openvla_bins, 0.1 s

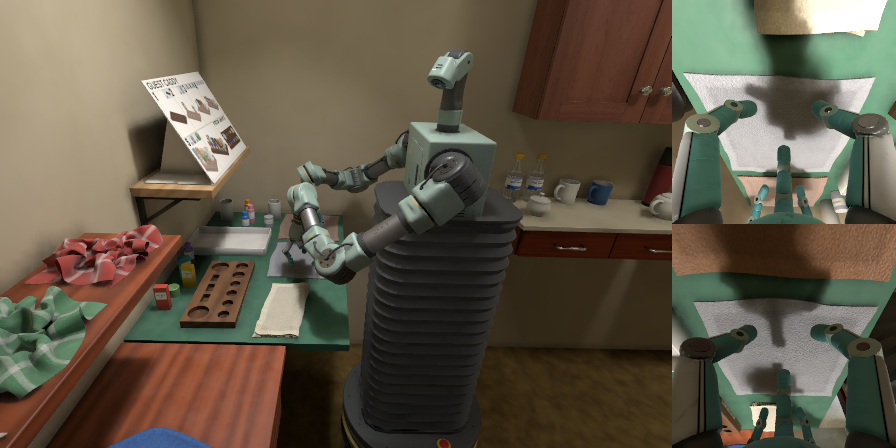R -109 42 1427, -4 95 31, 87 18 -46, 69, tips 0 -43 147, 37 21 147, -37 21 147. L -113 116 1274, -3 85 53, -87 24 -44, 70, tips 0 43 147, 37 -21 147, -37 -22 147. Base. Camera 1511, 4 -90 -43

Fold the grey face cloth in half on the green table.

128 132 130 128 128 128 125 128 128 128 128 128 128 128 128 128 128 132 130 128 128 128 126 128 128 128 128 128 128 128 128 128 128 128 128
